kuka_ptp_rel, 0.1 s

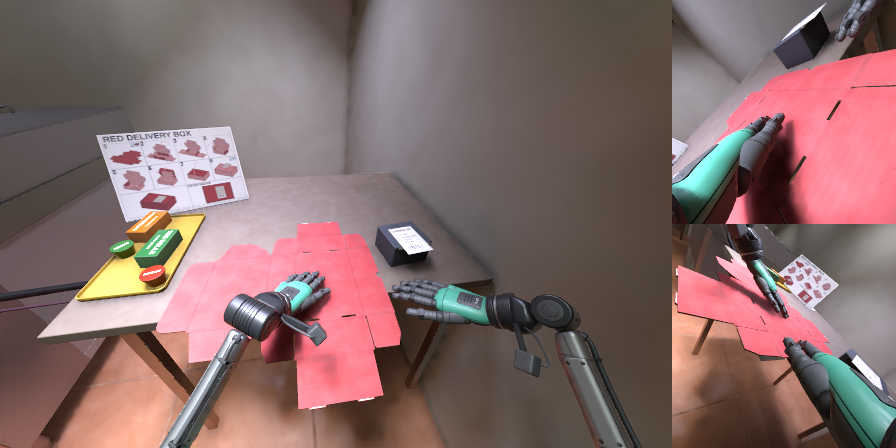R joints -7 19 27 124 66 -82 -47, 402 -288 817, 17 17 -97, 72 65 24, 30, tips 56 104 74, 27 143 97, 4 154 102, -17 145 98, -40 123 85. L joints 19 8 -32 111 8 -70 6, 491 -10 791, 14 -7 -99, -86 49 -15, 31, tips 56 -104 74, 27 -144 96, 4 -156 99, -18 -145 97, -40 -123 85. Torso joints 218. Base. Head -10 26. Camera 158 -15 1286, 81 -16 -56, -18 -98 3

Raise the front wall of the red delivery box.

R: PTP_REL {A1 -0.73, A2 -0.21, A3 0.44, A4 -2.63, A5 2.02, A6 0.45, A7 -4.43}
R: GRIP(29.6)
L: PTP_REL {A1 0.01, A2 0.04, A3 0.06, A4 -0.07, A5 0.09, A6 0.09, A7 -0.05}
L: GRIP(16.3)
